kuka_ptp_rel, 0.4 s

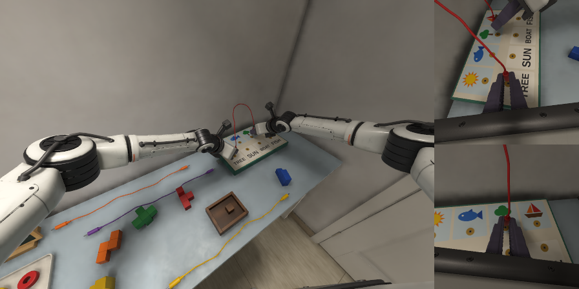R joints 79 39 -103 64 69 -26 31, 738 -288 76, 69 14 -71, 18 -98 -2, 11. L joints 81 3 -107 66 65 -28 31, 613 -152 79, 46 -54 -70, -76 -65 0, 12. Torso joints 354. Base. Camera 152 -11 568, 72 -9 -69, -13 -99 0

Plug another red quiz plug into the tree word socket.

R: PTP_REL {A1 -0.22, A2 -0.38, A3 -0.12, A4 -0.36, A5 -0.69, A6 -0.09, A7 0.40}
R: GRIP(0.4)
L: PTP_REL {A1 -0.50, A2 -0.18, A3 -0.07, A4 -0.52, A5 -0.18, A6 0.32, A7 -0.18}
L: GRIP(0.4)
